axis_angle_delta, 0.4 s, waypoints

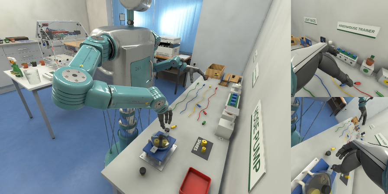R 379 -147 120, 18 1 -98, -2 100 1, 30, tips 16 24 124, 24 70 125, 7 70 125. L 395 342 202, 66 -40 -63, -59 -80 -11, 96, tips 15 12 123, 21 -106 124, 4 -106 125. Base. Camera 572 -658 575, -46 74 -49, 83 55 4

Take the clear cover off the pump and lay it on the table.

right position: 1.3 -7.3 1.1; rotation: -0.01 -0.99 0.11 11.8; gripper: 2.7; thumb: 0.0 0.1 0.0; index: 0.0 0.0 0.0; middle: 0.0 0.1 0.0
left position: 0.0 0.0 0.0
base: 0.0 0.0 0.0
